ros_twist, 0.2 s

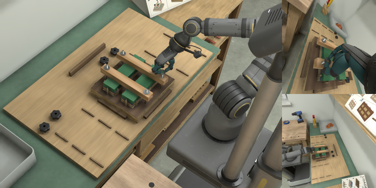R 349 -23 143, 0 0 -100, 50 86 0, 9, tips 14 24 90, 15 55 91, 5 37 57. Base. Camera -166 926 1326, 34 -53 -78, -80 -60 6

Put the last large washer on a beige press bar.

twist: {linear: {x: 0.004, y: 0.002, z: -0.018}, angular: {x: 0.00, y: 0.00, z: 0.00}}
gripper: {position: 0.007}
thumb: {thumb_x: 0.000, thumb_y: 0.000, thumb_z: 0.000}
index: {index_x: 0.000, index_y: 0.000, index_z: 0.000}
middle: {middle_x: 0.000, middle_y: 0.000, middle_z: 0.000}
cmd_vel: {linear: {x: 0.000, y: 0.000}, angular: {z: 0.00}}
